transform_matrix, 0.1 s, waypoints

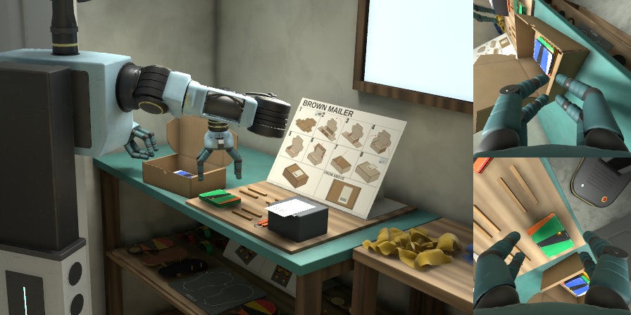R 390 -270 962, 3 -1 -100, -46 89 -2, 93, tips 19 -55 131, 19 54 132, -19 53 131, -19 -54 131. L 578 55 939, -1 -81 -58, 1 58 -81, 9, tips 19 13 131, 19 -13 131, -19 -13 131, -19 13 131. Base. Camera -1336 -968 1561, 90 34 -28, 35 -93 2
right matrix: -0.888 -0.458 0.034 0.390 -0.459 0.888 -0.010 -0.270 -0.026 -0.024 -0.999 0.962; gripper: 0.093; thumb: 0.019 -0.055 0.131; index: 0.019 0.054 0.132; middle: -0.019 0.053 0.131; ring: -0.019 -0.054 0.131
left matrix: -1.000 0.006 -0.006 0.578 0.008 0.584 -0.812 0.055 -0.001 -0.812 -0.584 0.939; gripper: 0.009; thumb: 0.019 0.013 0.131; index: 0.019 -0.013 0.131; middle: -0.019 -0.013 0.131; ring: -0.019 0.013 0.131
base: 0.000 0.000 0.000

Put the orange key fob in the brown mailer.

right matrix: -0.677 -0.736 0.012 0.351 -0.736 0.677 0.006 -0.363 -0.012 -0.005 -1.000 0.962; gripper: 0.087; thumb: 0.019 -0.052 0.131; index: 0.019 0.052 0.131; middle: -0.019 0.052 0.132; ring: -0.019 -0.053 0.132
left matrix: -1.000 0.005 -0.005 0.578 0.007 0.584 -0.811 0.054 -0.001 -0.811 -0.584 0.939; gripper: 0.010
